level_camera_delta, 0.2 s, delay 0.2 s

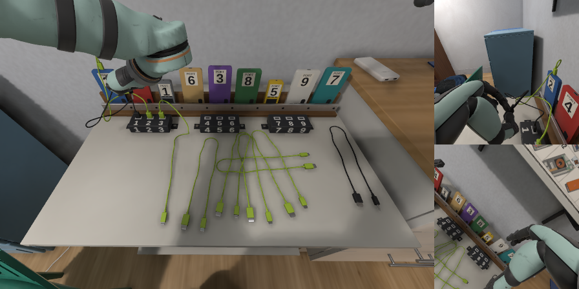R 189 38 257, 0 100 0, 0 0 100, 81, tips 13 -10 103, 18 89 104, 3 90 105. L -215 256 384, -21 79 58, 93 -2 36, 0, tips 15 -30 90, 17 -47 91, 5 -37 53. Base. Head 0 33. Camera 433, 0 77 63, 100 0 0

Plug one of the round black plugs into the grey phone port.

R500500500500500500500 L540495566535533510501t502484490i503515490m500500500 B500500500
